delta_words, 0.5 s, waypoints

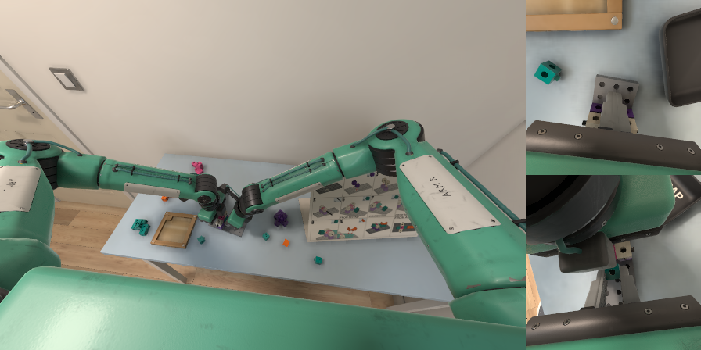R -125 660 326, -49 87 9, 32 8 94, 19. L -177 684 343, 0 100 1, 32 -1 95, 0. Base. Head 6 50. Camera 1486, 0 77 64, 100 0 0

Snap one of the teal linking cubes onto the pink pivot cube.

R right 1 up 2 tipaway 0 close 19 L down 1 open 1 B500500500
